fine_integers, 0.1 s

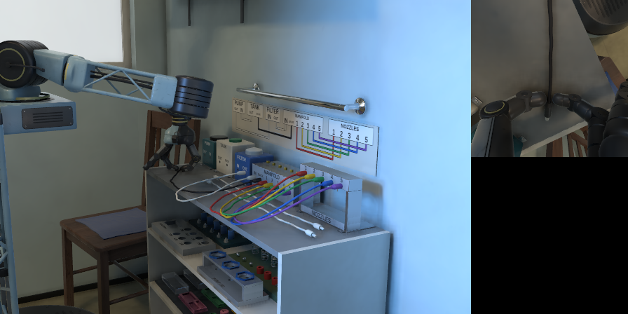R 626 136 4, -1 1 -100, -75 66 1, 10, tips 0 -17 158, 30 125 157, 0 15 160, -30 124 157. Camera -269 -1702 491, 52 83 -21, 85 -53 0
62649,13618,422,12937,-28594,-190,955,0,-1743,15798,3034,12483,15692,0,1542,15992,-3034,12405,15732

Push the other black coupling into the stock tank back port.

62620,13644,397,12940,-28601,-194,187,0,-1353,15795,3034,12424,15654,0,1055,15990,-3034,12431,15709
